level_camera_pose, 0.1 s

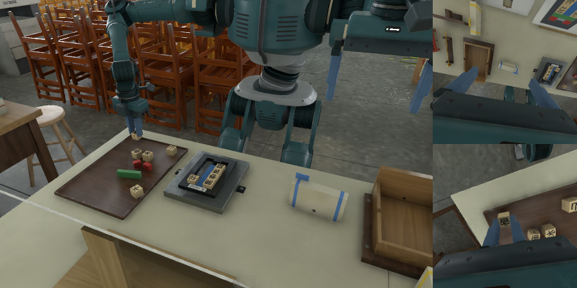R -280 492 846, 0 100 1, 88 0 -48, 23. L 240 191 424, 0 100 0, -91 0 42, 110. Base. Camera 538, -1 54 84, 100 2 0
R430623461500600501588500452023 L560548356500600500409500542110 B500500500

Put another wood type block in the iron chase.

R433616458501600501595500469013
